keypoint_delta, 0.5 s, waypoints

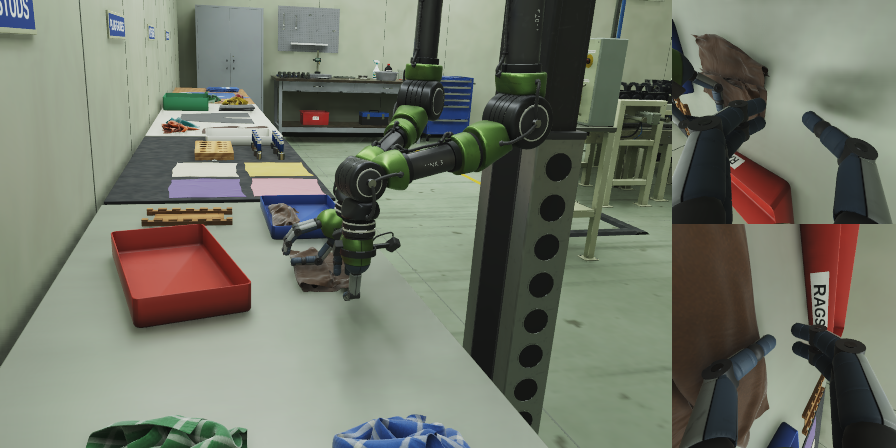R -82 454 1269, -82 55 -18, -54 -83 -12, 17, tips 0 -18 145, 12 16 147, -12 16 146. L 36 442 1087, -12 81 57, 17 59 -79, 40, tips 0 29 146, 12 -28 147, -12 -28 147. Base. Camera 1316, 1 29 96, 100 -4 0

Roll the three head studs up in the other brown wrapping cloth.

R493503499501502501497494500t500497501i500499500m500500500 L500500500500503496499498503t500500500i500499500m500500500 B500500500
